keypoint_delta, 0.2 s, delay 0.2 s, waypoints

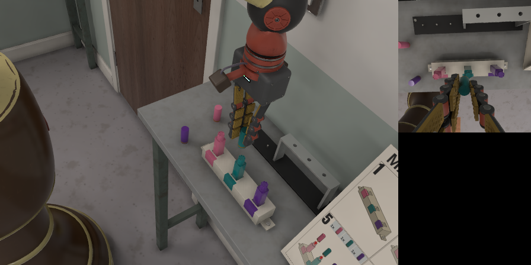R 125 556 485, 0 100 1, 54 1 -84, 17. Base. Camera 729, 5 76 65, 100 -7 0

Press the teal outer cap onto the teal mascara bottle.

R503510495506500492498499504 B500500500
